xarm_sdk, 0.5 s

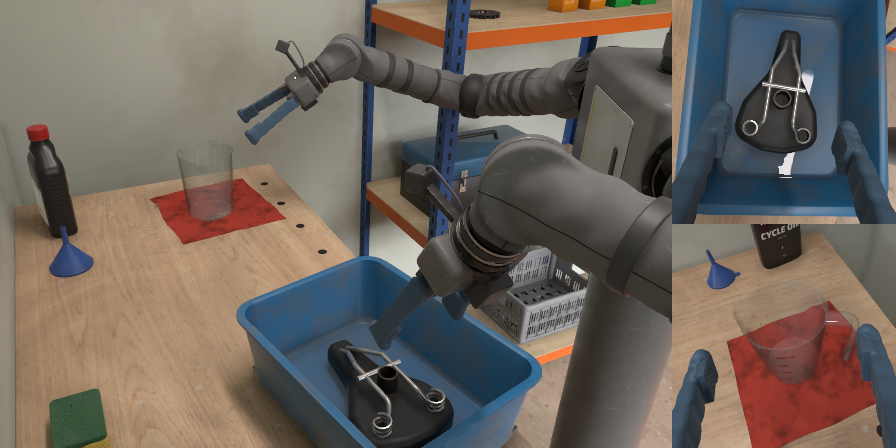R 722 -357 196, 79 28 -54, 34 -94 0, 124. L 375 306 207, 30 -40 -87, -81 -59 0, 90. Camera 419 888 642, 8 -88 -48, -100 -9 0
right.set_servo_cartesian([722.3, -356.5, 196.2, 180.0, -57.4, 19.7])
right.set_gripper_position(847)
left.set_servo_cartesian([374.6, 306.2, 206.8, -179.7, -30.1, -53.8])
left.set_gripper_position(620)

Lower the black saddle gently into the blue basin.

right.set_servo_cartesian([722.4, -356.6, 196.0, 180.1, -57.5, 19.6])
right.set_gripper_position(850)
left.set_servo_cartesian([367.5, 315.7, 278.3, -180.1, -30.1, -53.8])
